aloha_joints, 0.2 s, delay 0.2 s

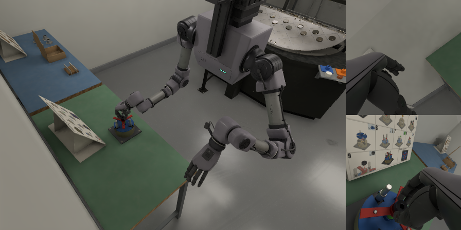R joints -6 5 90 -30 -68 73, 405 -396 144, 2 -1 -100, 45 -89 1, 21, tips 15 27 124, 22 63 126, 5 64 125, -12 42 56, -28 40 51. L joints 9 40 127 -145 92 -157, 440 270 409, 0 0 -100, -100 0 0, 96, tips 15 12 123, 26 -105 124, 5 -106 125, -16 -106 122, -40 -102 103. Torso joints 737. Base. Camera 845 501 1193, -49 -48 -72, -74 67 5
[0.163, 0.704, 2.210, -2.531, 1.601, -2.745, 1.00, 0.015, 0.012, 0.123, 0.026, -0.105, 0.124, 0.005, -0.106, 0.125, -0.016, -0.106, 0.122, -0.040, -0.102, 0.103, -0.107, 0.093, 1.567, -0.532, -1.193, 1.266, 0.22, 0.015, 0.027, 0.124, 0.022, 0.063, 0.126, 0.005, 0.064, 0.125, -0.012, 0.042, 0.056, -0.028, 0.040, 0.051, 0.737, 0.000, 0.000, 0.000]

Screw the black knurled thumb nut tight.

[0.163, 0.706, 2.209, -2.529, 1.601, -2.744, 1.00, 0.015, 0.012, 0.123, 0.026, -0.105, 0.124, 0.005, -0.106, 0.125, -0.016, -0.106, 0.122, -0.040, -0.102, 0.103, 0.188, 0.041, 1.234, -0.556, -1.728, 2.029, 0.06, 0.016, 0.042, 0.121, 0.021, 0.055, 0.123, 0.005, 0.057, 0.122, -0.012, 0.042, 0.056, -0.027, 0.040, 0.051, 0.737, 0.000, 0.000, 0.000]
